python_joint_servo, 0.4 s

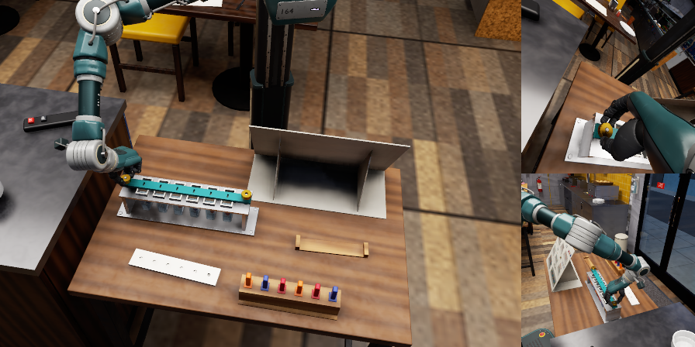R joints 62 74 -98 67 -68 89 22, 324 -504 124, 0 0 -100, -82 58 0, 18, tips 10 30 123, 24 62 124, 7 64 124, -10 43 56, -22 42 51. Torso joints 881. Base. Camera 1197 -329 1099, -64 15 -75, 19 98 4
arm.servo_j([1.080, 1.287, -1.712, 1.165, -1.180, 1.547, 0.376])
arm.gripper.move(0.018)
arm.move_thumb(0.010, 0.030, 0.123)
arm.move_index(0.024, 0.062, 0.124)
arm.move_middle(0.007, 0.064, 0.124)
arm.move_ring(-0.010, 0.043, 0.056)
arm.move_little(-0.022, 0.042, 0.051)
torso.move(0.881)
base.move(0.000, 0.000, 0.000)

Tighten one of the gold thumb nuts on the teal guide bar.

arm.servo_j([1.081, 1.285, -1.713, 1.167, -1.190, 1.552, 0.363])
arm.gripper.move(0.017)
arm.move_thumb(0.011, 0.029, 0.123)
arm.move_index(0.024, 0.063, 0.124)
arm.move_middle(0.006, 0.065, 0.124)
arm.move_ring(-0.010, 0.044, 0.055)
arm.move_little(-0.022, 0.042, 0.050)
